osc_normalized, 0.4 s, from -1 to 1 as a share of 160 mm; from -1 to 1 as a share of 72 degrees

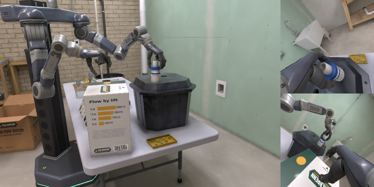R 420 -141 935, 30 29 -91, 66 63 42, 67, tips 15 6 125, 24 88 125, 7 87 125, -10 40 66, -21 39 59. L 639 116 912, 0 0 -100, -97 23 0, 62, tips 15 -9 125, 24 -85 125, 6 -85 126, -10 -41 63, -22 -40 57. Base. Camera 986 -1081 1107, -34 90 -28, 94 34 -4

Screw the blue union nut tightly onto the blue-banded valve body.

[0.001, -0.002, -0.001, 0.000, 0.000, 0.000, -0.40, 0.000, 0.000, 0.000, 0.000, 0.000, 0.000, 0.000, 0.000, 0.000, 0.000, 0.000, 0.000, 0.000, 0.000, 0.000, 0.003, -0.009, 0.003, 0.002, -0.007, 0.590, -0.10, -0.001, -0.035, 0.000, 0.000, 0.048, 0.000, 0.006, 0.051, 0.000, 0.000, 0.007, 0.012, 0.004, 0.007, 0.017, 0.000, 0.000, 0.000]
